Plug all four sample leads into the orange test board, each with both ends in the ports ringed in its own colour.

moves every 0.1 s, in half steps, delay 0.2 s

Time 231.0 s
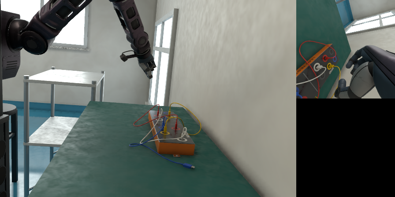C511 R507537521549587508485500599015t514520590i514559591m506536562r491534555l482533550e461455450

hold
hold
R501502503
hold
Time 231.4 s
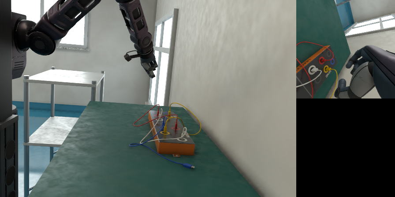C511 R507536525550586509482500598015t514520590i514559591m506536562r491534555l482533550e466454455

hold
hold
R489500500500500500500
R465518502498500506500
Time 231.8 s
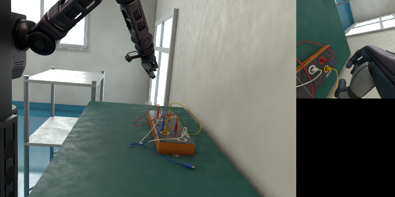C511 R508537525549587509482500598015t514520590i514559591m506536562r491534555l482533550e466455454

R437536499497500514500
R416544481496500524500
R412540460494498530500
R431526448494486528500
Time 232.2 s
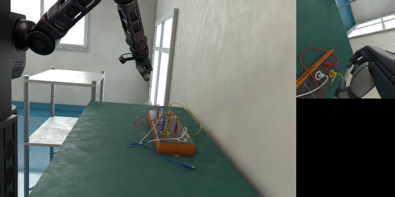C511 R497542524542591507482500598015t514520590i514559591m506536562r491534555l482533550e466454455

R459512449495474521500
R478504454497464516500
R488502462496460511500
R491502465495458509500
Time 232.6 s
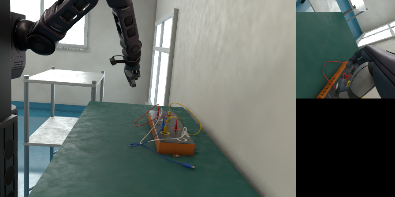C511 R487546515527596508471500596015t514520590i514559591m506536562r491534555l482533550e465459446

R492500468493458508500e508548467
R494500468493460508500
R499498468493458508500
R499498468493458508500
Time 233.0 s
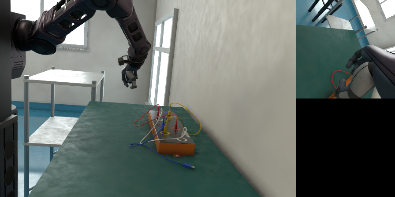C511 R486547508518598512445500584015t514520590i514559591m506536562r491534555l482533550e465469435

R498498470494458506500
R498500470492460506500
R500500470492460506500
R502500471492460504500
